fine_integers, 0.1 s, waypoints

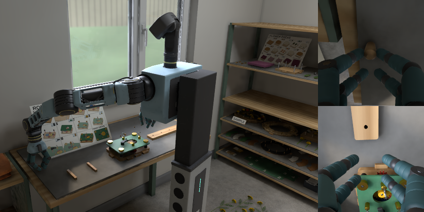R 309 -159 125, 0 0 -100, -98 21 0, 34, tips 19 -26 131, 19 25 131, -19 25 131, -19 -25 131. L 480 455 44, -17 2 -98, -15 -99 0, 16, tips 19 15 131, 19 -18 131, -19 -12 131, -19 13 131. Base. Camera -686 1075 820, 56 -76 -34, -79 -61 4
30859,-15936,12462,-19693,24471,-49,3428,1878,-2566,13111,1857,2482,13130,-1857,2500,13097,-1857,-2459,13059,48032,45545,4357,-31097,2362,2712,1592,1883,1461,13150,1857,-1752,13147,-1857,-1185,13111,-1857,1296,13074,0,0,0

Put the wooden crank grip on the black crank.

30863,-15967,12468,-19690,24467,-48,3514,1879,-2568,13112,1857,2486,13124,-1857,2476,13174,-1857,-2496,13067,48060,45505,4660,-31100,2361,2715,0,1883,-198,12445,1857,763,11994,-1857,909,11992,-1857,-697,12054,1,3,-1
